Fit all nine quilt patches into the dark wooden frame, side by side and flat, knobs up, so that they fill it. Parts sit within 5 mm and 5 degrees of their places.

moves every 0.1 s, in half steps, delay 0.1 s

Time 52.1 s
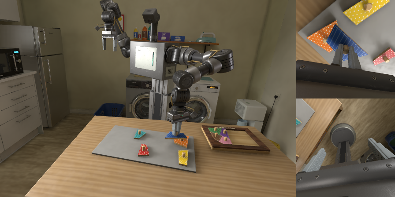C519 R425522565500600500424500565110e408440630 L542617450500600500410500456014e595522472

L628500521500578500500
L625500521500576500500
L627500522500578500500
L625500521498578499500
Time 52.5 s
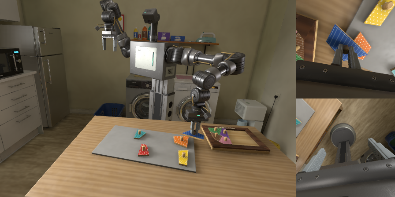C519 R425522565500600500424500565110e408440630 L567617455499600501400499507014e616527488

L625500521498576499500e573512584
Re503502502 L627500522500576500500e560488578
L629500522501578498500e551472570
L626498519498578499500e542472570
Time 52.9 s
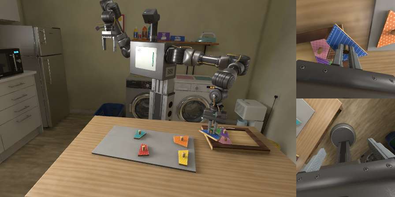C519 R425522565500600500424500565110e409440631 L592617459499600501417499555014e629526505

L624498518498576499500e535476565
L614500517498570499500e530482555
L597500516500560500500e519488542
L570502512500544500500
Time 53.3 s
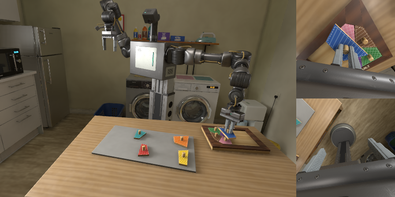C519 R425522565500600500424500565110e409439631 L616617463500600500453500588014e635523516

L546504509501530498500
L521508503501516498500
L509510501
L500510500
